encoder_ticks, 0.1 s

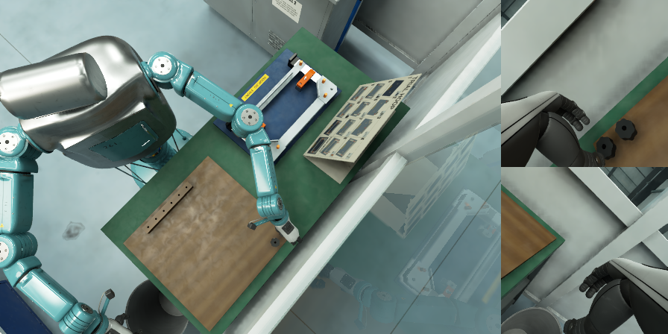R joints 88 35 -82 58 75 -50 12, 696 -276 106, 0 0 -100, 98 22 0, 49, tips 15 15 125, 21 79 125, 4 79 126. L joints 83 35 -78 57 52 -58 47, 700 335 81, 0 0 -100, -95 -30 0, 49, tips 15 -15 124, 21 -79 126, 4 -79 125. Torso joints 286. Base. Camera 644 216 1201, -20 12 -97, 50 86 0
3048,2452,1110,2708,2897,1475,2187,49,15,15,125,21,79,125,4,79,126,2994,2447,1162,2697,2636,1384,2580,49,15,-15,124,21,-79,126,4,-79,125,286,0,0,2048

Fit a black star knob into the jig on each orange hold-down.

3048,2452,1109,2708,2897,1475,2187,49,16,15,124,21,78,125,4,79,126,2990,2455,1169,2696,2662,1406,2520,49,15,-15,124,21,-79,126,4,-79,125,286,0,0,2048
